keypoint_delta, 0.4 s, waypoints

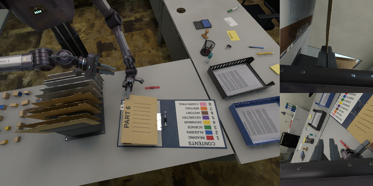R -163 524 392, 90 45 0, -37 73 -57, 13. L -122 770 364, -8 -2 -100, 22 -98 0, 1. Base. Camera 1616, -5 89 46, 100 5 0

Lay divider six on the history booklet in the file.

R447487486477534538481525527 L500518500499505499501496499 B500500500
